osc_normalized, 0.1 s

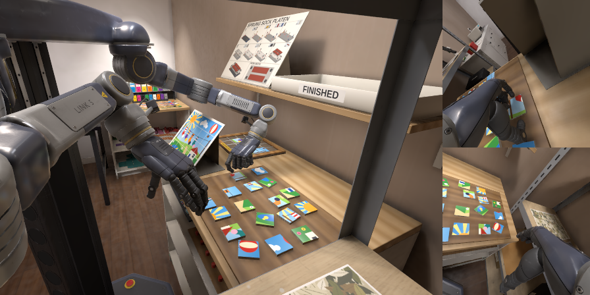R 343 -80 174, 0 0 -100, 100 0 0, 96, tips 15 -12 123, 21 106 124, 4 106 125, -13 107 122, -28 104 102. L 403 341 32, 0 1 -100, 66 75 1, 36, tips 15 -12 111, 15 -82 113, 6 -43 74, -10 -40 66, -22 -39 59. Base. Camera 535 -444 458, -23 89 -39, 97 26 1

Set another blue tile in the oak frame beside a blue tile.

[0.000, 0.000, 0.000, 0.000, 0.000, 0.000, -1.00, 0.000, 0.000, 0.000, 0.000, 0.000, 0.000, 0.000, 0.000, 0.000, 0.000, 0.000, 0.000, 0.000, 0.000, 0.000, -0.003, -0.032, 0.003, -0.002, 0.006, -0.045, 0.25, 0.000, 0.000, 0.000, 0.000, 0.000, 0.000, 0.000, 0.000, 0.000, 0.000, 0.000, 0.000, 0.000, 0.000, 0.000, 0.000, 0.000, 0.000]
